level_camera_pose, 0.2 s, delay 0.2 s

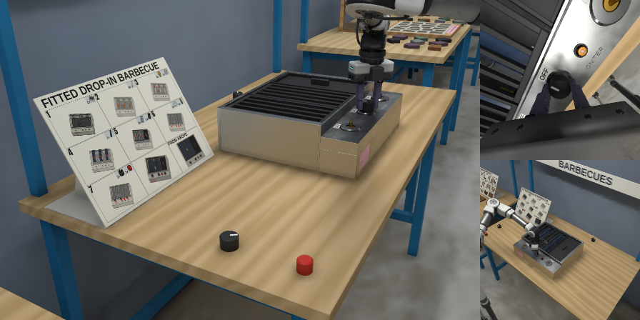R 347 419 1268, 0 100 0, 98 0 21, 36. Base. Camera 543, -1 42 91, 100 2 0
R587605567500600500598500521036 B500500500

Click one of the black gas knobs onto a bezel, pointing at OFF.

R587605567500600500598500521048
